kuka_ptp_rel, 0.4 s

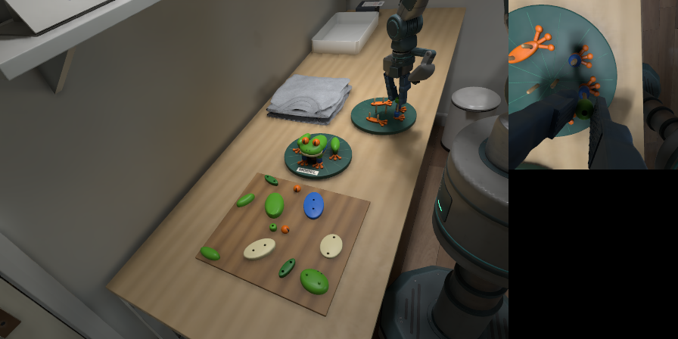R joints 55 38 117 -3 30 -108, 288 -379 100, -8 5 -100, -83 56 9, 20. Torso joints 268. Base. Camera 302 673 748, 38 -65 -66, -92 -35 -18

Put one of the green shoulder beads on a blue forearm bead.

PTP_REL {A1 -0.06, A2 1.31, A3 -0.18, A4 -0.10, A5 -1.12, A6 0.18}
GRIP(15.1)
